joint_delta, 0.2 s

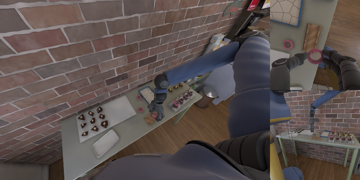R joints 94 48 -124 138 -67 -21 -35, 451 -248 149, 0 -1 -100, -87 -49 1, 43, tips 0 -33 176, 15 31 177, -15 35 178. Torso joints 916. Base. Camera 133 -23 879, 64 -12 -76, -19 -98 0

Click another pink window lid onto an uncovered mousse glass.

R503575491470509505397485t500529489i500478493m500474492 T510 B500500500
